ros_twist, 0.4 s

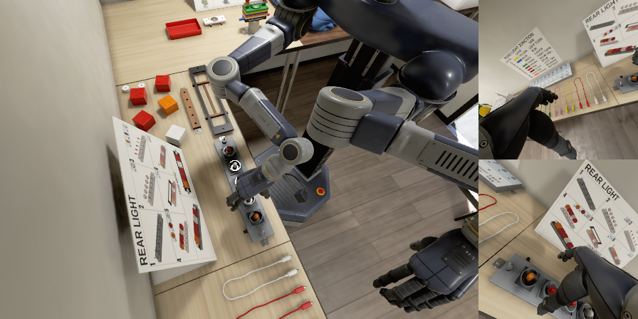R 488 110 85, 0 0 -100, 96 -29 0, 96, tips 22 -9 124, 24 105 125, 6 107 125, -10 40 71, -22 39 62. L 401 439 299, 0 0 -100, -100 0 0, 96, tips 15 12 123, 21 -106 124, 4 -106 125, -13 -107 122, -28 -104 102. Base. Camera 693 272 792, -33 -36 -87, -79 61 4

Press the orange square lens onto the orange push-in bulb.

right_twist: {linear: {x: 0.000, y: -0.061, z: 0.004}, angular: {x: 0.00, y: 0.00, z: 0.00}}
right_gripper: {position: 0.074}
right_thumb: {thumb_x: -0.011, thumb_y: 0.040, thumb_z: 0.002}
right_index: {index_x: 0.000, index_y: -0.037, index_z: 0.003}
right_middle: {middle_x: 0.000, middle_y: -0.033, middle_z: 0.001}
right_ring: {ring_x: -0.001, ring_y: 0.001, ring_z: -0.011}
right_little: {little_x: 0.000, little_y: 0.000, little_z: -0.003}
left_twist: {linear: {x: 0.000, y: 0.001, z: 0.000}, angular: {x: 0.00, y: 0.00, z: 0.00}}
left_gripper: {position: 0.096}
left_thumb: {thumb_x: 0.000, thumb_y: 0.000, thumb_z: 0.000}
left_index: {index_x: 0.000, index_y: 0.000, index_z: 0.000}
left_middle: {middle_x: 0.000, middle_y: 0.000, middle_z: 0.000}
left_ring: {ring_x: 0.000, ring_y: 0.000, ring_z: 0.000}
left_little: {little_x: 0.000, little_y: 0.000, little_z: 0.000}
cmd_vel: {linear: {x: 0.000, y: 0.000}, angular: {z: 0.000}}
